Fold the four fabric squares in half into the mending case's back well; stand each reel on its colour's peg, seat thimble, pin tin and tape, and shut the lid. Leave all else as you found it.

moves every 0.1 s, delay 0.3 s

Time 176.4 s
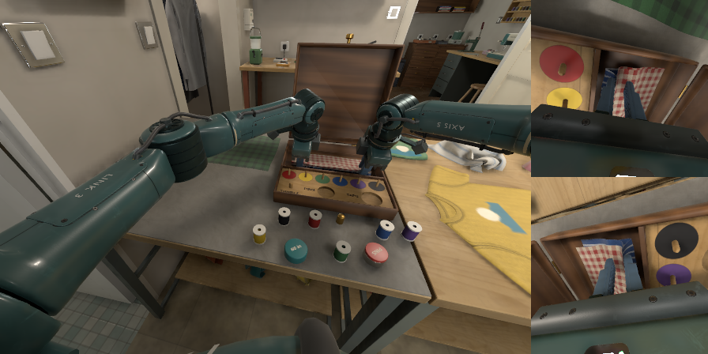C538 R574594373507594533480534408016e598528286 L529593383507594533520466592016e465544320 E512538

R498485494 L499485494e495489501
R498483495 L499483495
R499482496499500500506 L499482496500500500506
R500480496 L499481496499500500500
R499481496499500501510 L500480496499500500511
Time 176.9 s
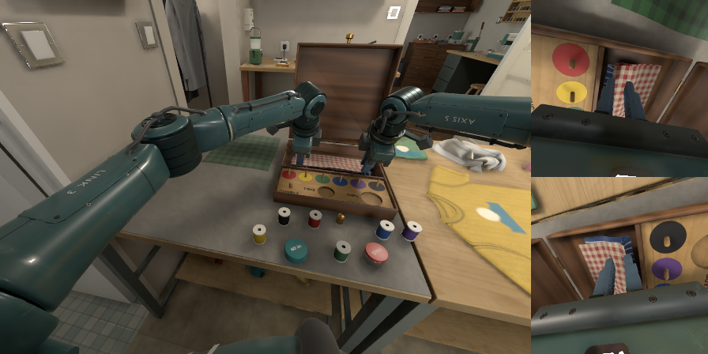C538 R574589371508594534480534408016e599525284 L529588381507594533520466592016e462541321 E512538

R499481497499500501500 L500482497498500501500
R500483498498500500505 L500483498498500501505
R500485499 L500485499
R499488499499500500500 L499488499499500500500
R499493499 L500493499
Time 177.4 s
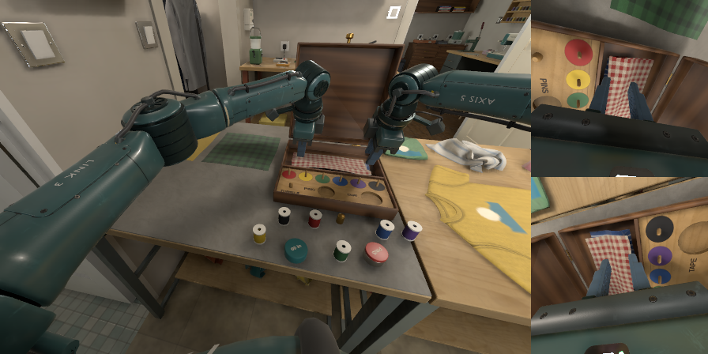C538 R573579369507594532480533408029e600521282 L528578379507595532520467592029e462536321 E512538

R500498500
L500500500
hold
L499500500500499500503
R499500498499500501500 L495500500499497499500
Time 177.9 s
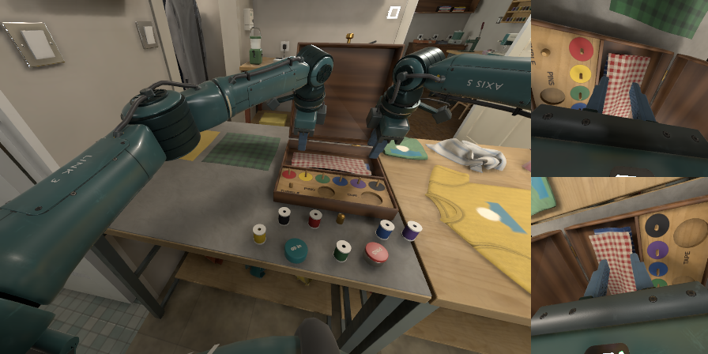C538 R573573369507595531480531407034e598519282 L528573379507595530520469593034e463533320 E512538

R497500497 L490500501499495498503
R496500496499500500500 L486499501499493498500
R495500496498500500500 L485499501498491498504
R495500495 L484499501498491498500
R495500495 L483500501498490497504
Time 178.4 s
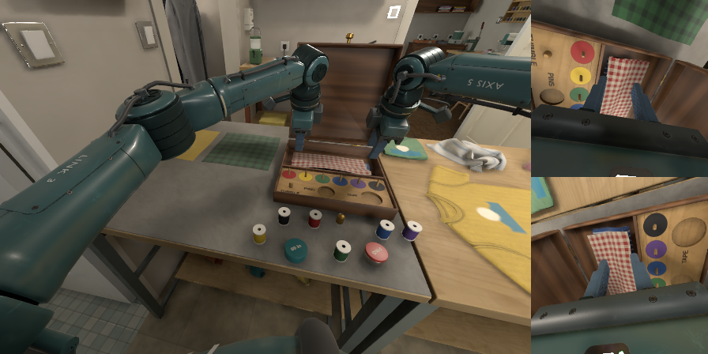C538 R573574368506595530480530407034e599519282 L526573379507595530516470594039e461533320 E512538

R495500494499500500500 L482500502498489497500
R495499494498500500500 L482499502498489497504e484499501
R494499494498500501500 L481499502498489497500e484496501
R493499494498500501500 L480499502498488497505e484498501
R493500493498500500500 L481500503497487497500
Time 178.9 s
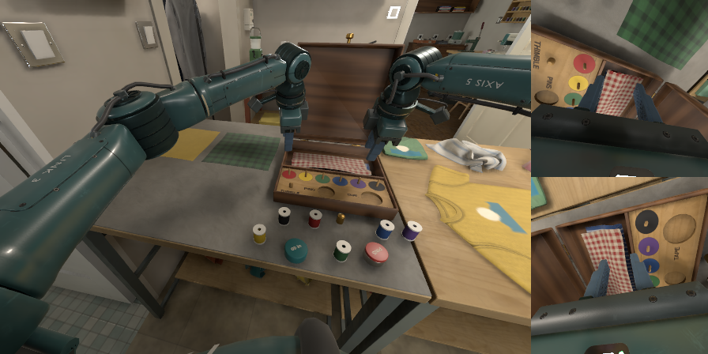C538 R570574365506596527480528406034e599518282 L517572380506596527496473596051e454534322 E512538

R493500493498500500500 L481501503497487497505
R493500493498500501500 L480501503498486497500
R493500493497500501500 L480501503498486497506
R493500492 L480501505497485497500
R492500492498499500500 L480503506497484497507
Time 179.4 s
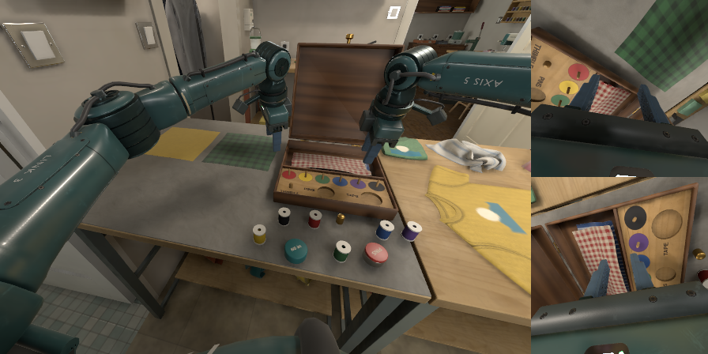C538 R567574362506597524479525405034e598517281 L507572381505597525475477594061e446534322 E512538

R492499492498499500500 L480506506497483497500
R492499492497500501500 L479508507497482497507
R492500492497500501500 L478510509497482496500
R492500492 L479511509497482497506
R492500492498500500500 L479513510497481497500
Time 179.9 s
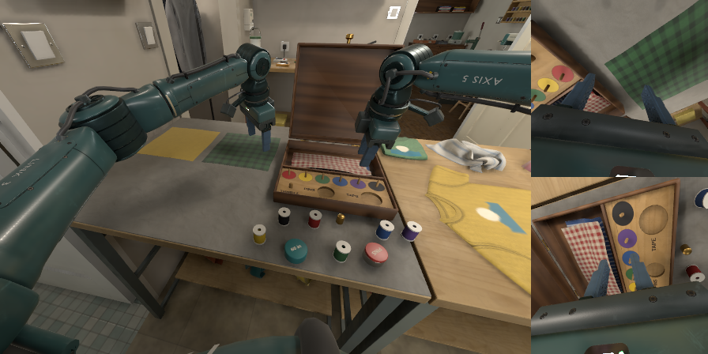C538 R562573358505598520480520404034e598516281 L495574384504598521445485582078e440536322 E512538

R492500492497500501500 L481514509497482497506
R492500492497500501500 L482514510497482498500
R492500492497500500500 L483514510498483498504
R492499492498500500500e496495500 L485515508498484498500e498503501
R491499492498500501500e497495499 L487515508498486498500
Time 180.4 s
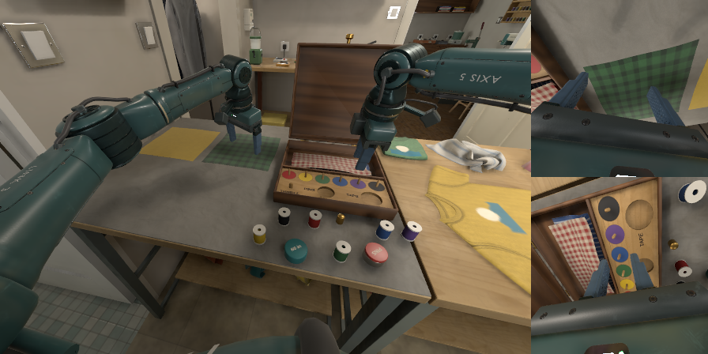C538 R558573353503599515479515403034e597515281 L485581389504599516420493560094e436539322 E512538

R492499492498500501500 L489513507498487499500
R492500492497500501500 L493513505498489499500
R493500492 L495512505499490499500
R493500492498500500500 L496511504499492499503
R493499492498500500500 L497512503499493499500
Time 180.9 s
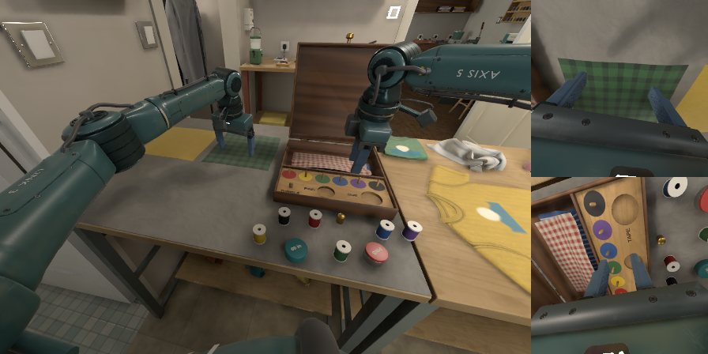C538 R554573349502599512479512403034e596513281 L478587393503599513408498538098e437542322 E512538

R492499493497500501500 L498511502499494500500
R492500493 L498510502499495500500
R493500493498500500500 L499508502
R493500493498500500500 L500507501500499500500
R493500493498500500500 L500506500
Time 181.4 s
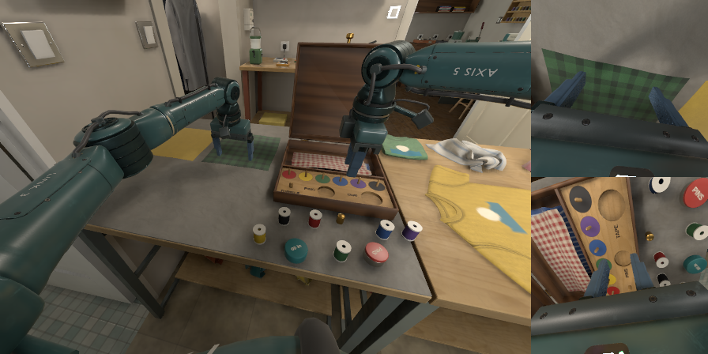C538 R550572345501600507479507403034e596513281 L476594395502599511403500523101e439544322 E512538

R494500494498500501500 L500505500
R494499494498500501500 L500504500
R495500494498500500500 L500504500
R495500495498500500500 L500504500
R495499495
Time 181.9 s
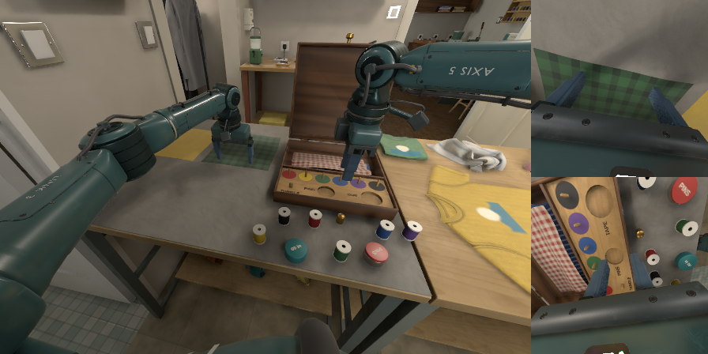C538 R546572342501600504479504402034e595512282 L476597395502599510402500521101e440546323 E512538

R495500495499500501500 L500502500
R496500496
R497500497499500500500
R498500498499500500500 L500501500
hold
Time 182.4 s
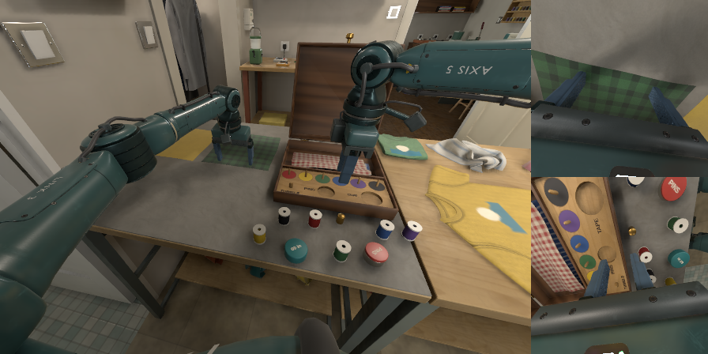C538 R543572339500600501479501402034e594512282 L476599395502599511402500521101e440547323 E512538

hold
hold
L499502496
L498502491499500500500
L497502488
L497502486498500501500
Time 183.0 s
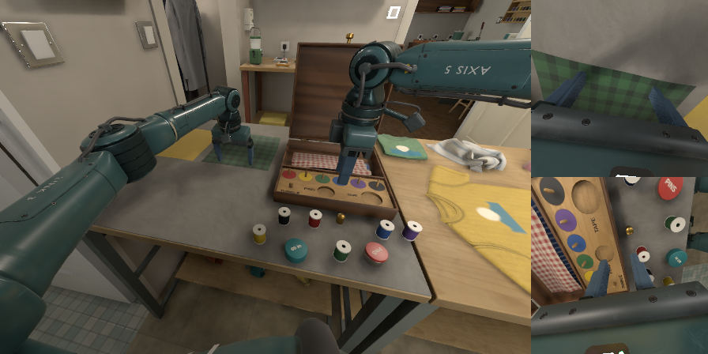C538 R543572338500600500479500402034e594512282 L476599395502599510402500521100e440547323 E512538

L496502484
L496503483498500501500
L495503481497500501500
L495503479e481498496
L495502478497500501500e481498495
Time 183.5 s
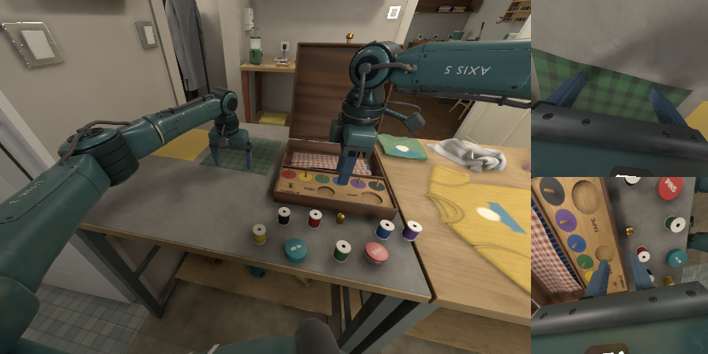C538 R543572338500600500479500402034e594512282 L474599388502600509402500521101e432548322 E512538

L494502477497500502497
L494502477497501502500
L494502476
L494503475498500501500
L494503474498500501500
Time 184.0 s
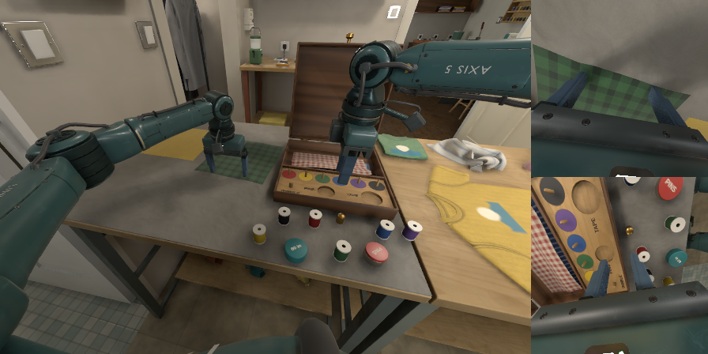C538 R543572338500600500479500402034e594512282 L472599379502600505402501520098e422548319 E512538

L494503474
L494503473498501501503
L494503473
L494502474
L494502474499500501497
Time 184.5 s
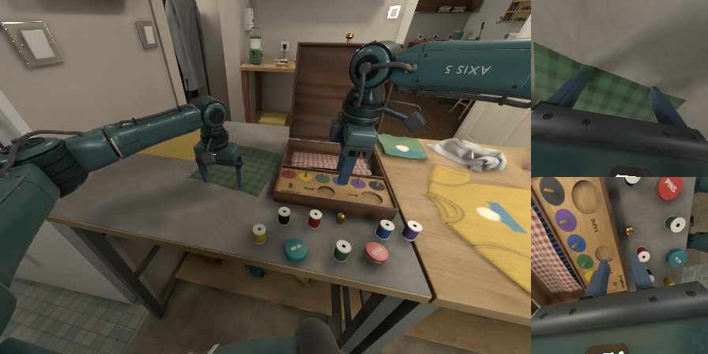C538 R543572338500600500479500402034e594512282 L470599367501600503402501521098e413549315 E512538

L494502474498500501500
L494502474
L494502474499501501496e485497490
L494502475
R500500500 L494502476499500501503
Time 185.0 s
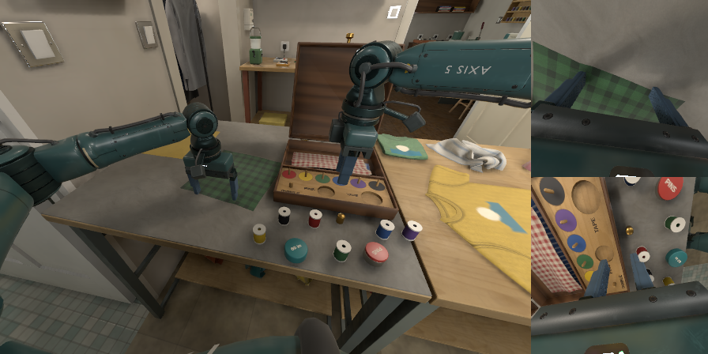C538 R543572338500600500479500402034e594512282 L466599352501600501402501521101e404550310 E512538

L495502477
L495502477
L495502478
L495502480
L496502481
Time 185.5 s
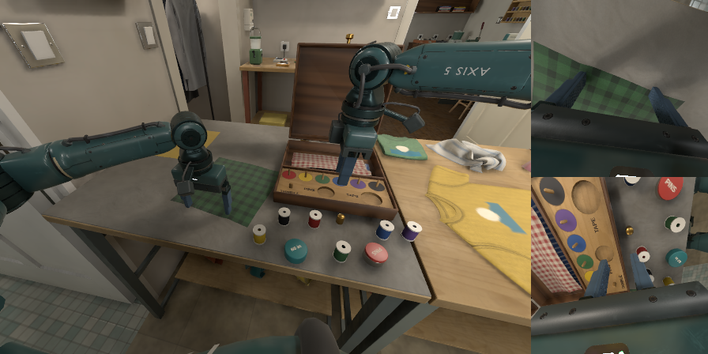C538 R543573338500600500479500402034e594512282 L464599340501600501402501521100e397550306 E512538

L496502482
L496502484
L497502487
L498502491
hold
